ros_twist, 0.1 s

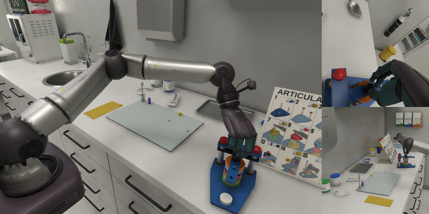R 497 -378 151, -1 0 -100, -50 -87 0, 11, tips 15 36 124, 25 65 127, 6 59 125, -10 40 66, -21 39 60. Base. Camera -4 -484 549, 68 56 -48, 63 -77 -1

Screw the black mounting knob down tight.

twist: {linear: {x: -0.009, y: 0.011, z: 0.012}, angular: {x: 0.03, y: -0.02, z: 1.92}}
gripper: {position: 0.008}
thumb: {thumb_x: 0.000, thumb_y: 0.000, thumb_z: 0.000}
index: {index_x: 0.000, index_y: 0.000, index_z: 0.000}
middle: {middle_x: 0.000, middle_y: 0.000, middle_z: 0.000}
ring: {ring_x: 0.000, ring_y: 0.000, ring_z: 0.000}
little: {little_x: 0.000, little_y: 0.000, little_z: 0.000}
cmd_vel: {linear: {x: 0.000, y: 0.000}, angular: {z: 0.00}}
